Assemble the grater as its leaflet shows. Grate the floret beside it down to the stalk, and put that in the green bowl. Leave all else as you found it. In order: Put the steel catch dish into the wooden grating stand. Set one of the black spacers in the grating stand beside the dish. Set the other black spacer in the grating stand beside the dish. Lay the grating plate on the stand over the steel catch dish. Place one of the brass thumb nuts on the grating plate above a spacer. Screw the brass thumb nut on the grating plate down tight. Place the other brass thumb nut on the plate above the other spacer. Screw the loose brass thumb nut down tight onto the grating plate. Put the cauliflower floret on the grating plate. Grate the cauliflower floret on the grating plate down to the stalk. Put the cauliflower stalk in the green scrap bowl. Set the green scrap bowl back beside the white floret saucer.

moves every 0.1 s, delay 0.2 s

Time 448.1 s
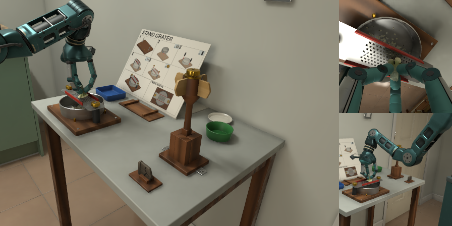C525 R430581451514598485568479429007t500488651i509505650m489506652e393538399

R493499507t499512494i488493493m513486490
R506506494t499512494m513486490
R515507484t499512494m513486490
R518503481t499512494m513486490
R520502478t499511494i487492491m514485489
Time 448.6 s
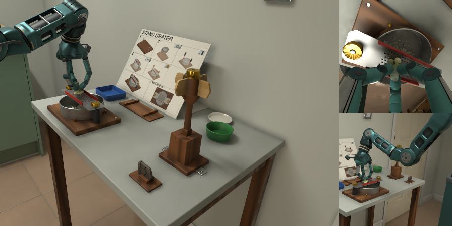C525 R428581454514598485568479429008t500488651i510506650m489506652e391538400

R521503477t499513493i484490488m516484487
R519497480t499511494i486491491m514485489
R514495484t499514492i483490488m517484486
R501498499t499514493i484490490m516484488
R487503514t499516491i482489487m519483485
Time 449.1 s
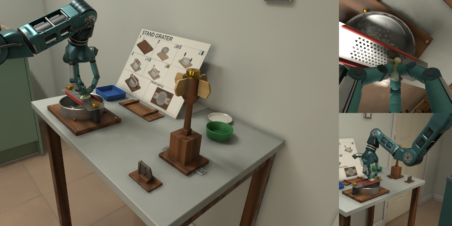C525 R437580444514598485568480429008t500488651i509505650m489506652e395538396

R478505523t499518490i479488485m521482483
R476503526t499517490i481489486m520482484
R477497525t499512493i486491491m514485489
R481494520t499512493i486492491m514485489
R493499507t499512493m514485489
